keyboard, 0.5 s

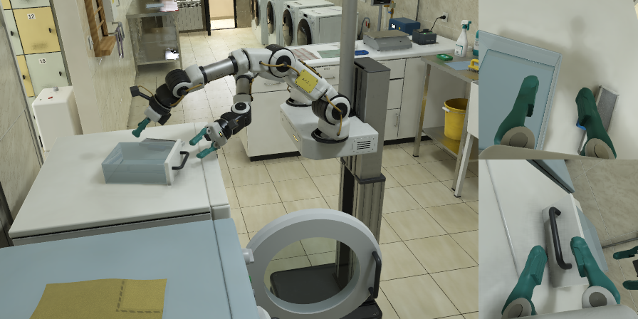R -153 566 1217, -68 25 -69, -38 -93 4, 30. L -329 514 1268, -70 72 7, 9 0 100, 46. Camera 1798, -2 45 89, 100 5 0

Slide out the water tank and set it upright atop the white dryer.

R> d36 r23 w27 z22 L> d12 r46 s3 j5 z6
